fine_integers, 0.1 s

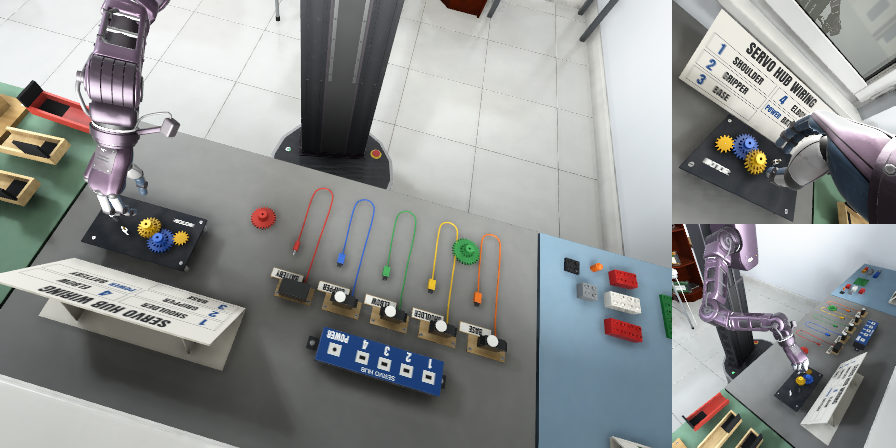R 523 -395 137, 0 0 -100, 93 -37 0, 27, tips 13 19 104, 20 60 105, 5 59 105, -8 33 55, -18 32 50. Base. Camera 818 -86 705, -42 8 -90, -1 100 9
52339,-39524,13727,-25944,-17655,-11,2747,1283,1928,10446,2018,5951,10547,528,5921,10478,-811,3343,5550,-1792,3249,4989,0,0,0

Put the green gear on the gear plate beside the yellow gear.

52149,-39663,13774,-25941,-17658,-51,2756,1299,1931,10448,2020,5937,10545,528,5915,10481,-814,3335,5551,-1813,3271,4942,747,807,0
